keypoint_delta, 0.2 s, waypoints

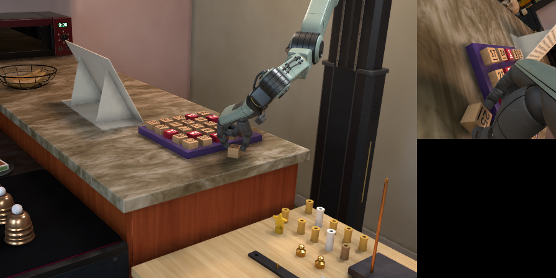R 103 547 1498, 13 94 32, -92 0 39, 17, tips 19 31 149, 20 82 150, 8 53 86, -13 49 75. Base. Camera 585, 1 33 94, 100 -4 0

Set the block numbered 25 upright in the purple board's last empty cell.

R500489500486500505514500494t501507499i501494499m500500497r500500498 B500500500
